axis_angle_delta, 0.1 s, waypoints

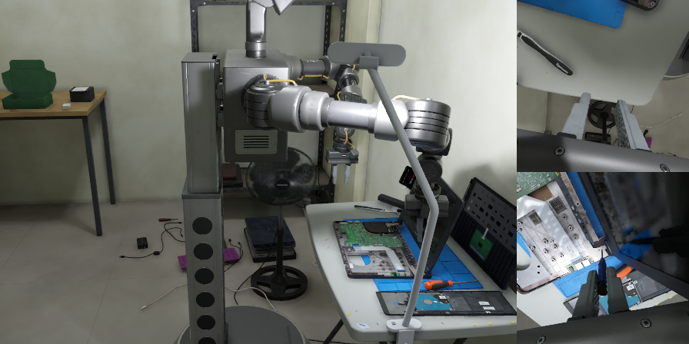R 520 -253 130, 5 -4 -100, 97 -24 6, 11. L 372 215 115, 0 0 -100, -100 -5 0, 33. Base. Camera 0 -1473 803, 4 93 -36, 100 -4 1

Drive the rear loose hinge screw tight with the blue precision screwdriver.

right position: 0.2 0.0 0.0; rotation: -0.06 0.02 1.00 47.8; gripper: 0.0
left position: 0.0 0.0 0.0; rotation: -0.95 -0.25 0.20 0.7
base: 0.0 0.0 0.1
